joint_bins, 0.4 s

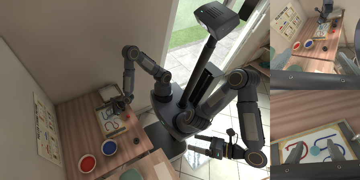R joints -4 44 6 121 47 -45 138, 529 -170 934, 70 -15 -69, -21 -98 0, 56. L joints 45 -23 -25 119 37 99 20, 215 316 1213, 56 -71 -44, -80 -32 -51, 110. Torso joints 576. Base. Camera 585 414 1891, -27 -58 -77, -91 41 2

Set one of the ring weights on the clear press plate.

137 96 132 176 122 127 139 145 128 128 128 128 128 128 128 255 128 128 128 128
